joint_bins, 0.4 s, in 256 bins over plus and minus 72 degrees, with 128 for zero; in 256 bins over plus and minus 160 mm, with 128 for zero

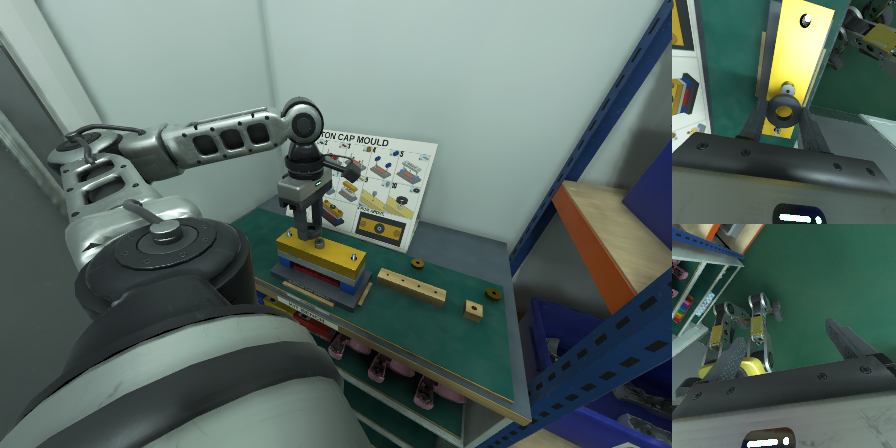R joints 150 89 -106 143 -52 114 -118, 200 -299 1053, 0 0 -100, 0 -100 0, 110. L joints 83 109 -70 129 100 -100 -39, 242 427 973, 0 1 -100, -87 -50 0, 44. Torso joints 361. Base. Head 58 35. Camera 87 75 1251, 43 69 -58, 85 -53 0

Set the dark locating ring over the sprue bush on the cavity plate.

128 128 128 128 128 128 128 255 127 123 128 131 128 129 135 78 128 128 128 128 128 128
